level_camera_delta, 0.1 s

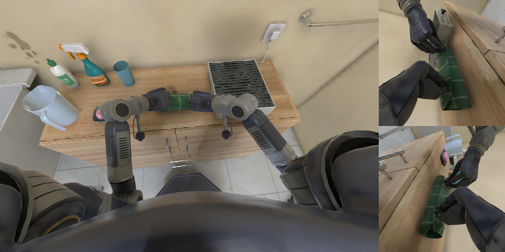R 30 526 359, -11 78 62, -99 -13 -1, 0, tips 15 42 125, 21 56 127, 4 45 124, -12 48 122, -28 50 109. L -112 518 366, -4 79 61, -97 13 -23, 0, tips 14 -40 125, 21 -55 127, 4 -51 124, -13 -52 122, -28 -54 109. Base. Head -5 64. Camera 1396, 0 90 44, 100 0 0

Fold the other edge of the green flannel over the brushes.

R504492501500500499502t500491499i500506498m499514501r500512500l500514500 L502484504496489496543t502531498i499472496m500474500r500474500l500479501 B500500500
